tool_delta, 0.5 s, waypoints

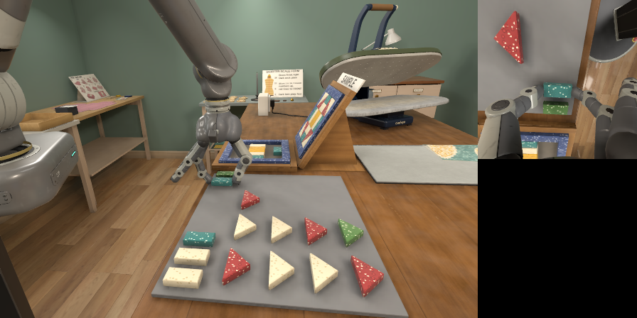R -55 306 668, 0 100 0, -99 0 12, 52, tips 0 -38 176, 30 119 162, 0 37 178, -30 119 162. Base. Camera 340, -1 36 93, 100 4 0

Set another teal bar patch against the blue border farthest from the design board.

R477494463500500500486t500504499i500498501m500494499r500495504 B500500500
